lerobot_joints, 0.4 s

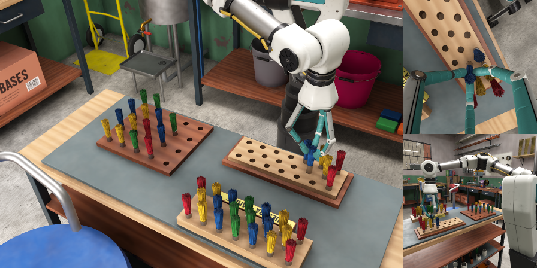R joints 120 -1 -113 73 -58 76 129, 514 171 963, -2 2 -100, -43 90 2, 13, tips 0 -12 198, 11 6 198, -13 8 198. Torso joints 280. Base. Camera 1303 336 1659, -66 -40 -63, -47 88 -6
{"j1.pos": 120.4, "j2.pos": -0.8, "j3.pos": -113.3, "j4.pos": 73.3, "j5.pos": -57.5, "j6.pos": 76.4, "j7.pos": 129.2, "grip.pos": 8, "thumb_x.pos": 0.0, "thumb_y.pos": -11.7, "thumb_z.pos": 197.8, "index_x.pos": 11.3, "index_y.pos": 6.5, "index_z.pos": 198.4, "middle_x.pos": -12.6, "middle_y.pos": 7.6, "middle_z.pos": 198.5, "t1.pos": 280.4, "forward.pos": 0.0, "left.pos": 0.0, "turn_left.pos": 0.0}

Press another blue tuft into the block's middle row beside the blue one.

{"j1.pos": 118.7, "j2.pos": -1.1, "j3.pos": -114.3, "j4.pos": 73.7, "j5.pos": -58.7, "j6.pos": 74.5, "j7.pos": 129.6, "grip.pos": 7, "thumb_x.pos": 0.0, "thumb_y.pos": 6.1, "thumb_z.pos": 191.0, "index_x.pos": -14.6, "index_y.pos": -8.5, "index_z.pos": 185.6, "middle_x.pos": 12.4, "middle_y.pos": -7.3, "middle_z.pos": 186.5, "t1.pos": 280.4, "forward.pos": 0.0, "left.pos": 0.1, "turn_left.pos": 0.0}
